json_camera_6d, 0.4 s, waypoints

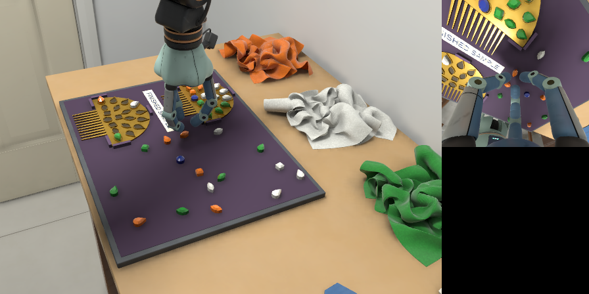R -65 -50 817, -4 77 63, 53 55 -64, 19, tips 0 -18 146, 15 9 146, -15 8 147. Base. Camera 1335, 3 -77 -63
{"arm": {"position": [-0.065, -0.050, 0.817], "rotation": [0.845, -0.313, 0.433, 0.533, 0.552, -0.641], "gripper": 0.019, "thumb": [0.000, -0.018, 0.146], "index": [0.015, 0.009, 0.146], "middle": [-0.015, 0.008, 0.147]}, "base": [0.000, 0.000, 0.000]}

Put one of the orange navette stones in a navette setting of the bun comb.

{"arm": {"position": [-0.066, -0.029, 0.833], "rotation": [0.851, -0.307, 0.426, 0.523, 0.556, -0.646], "gripper": 0.017, "thumb": [0.000, -0.017, 0.147], "index": [0.014, 0.009, 0.146], "middle": [-0.014, 0.009, 0.146]}, "base": [0.000, 0.000, 0.000]}
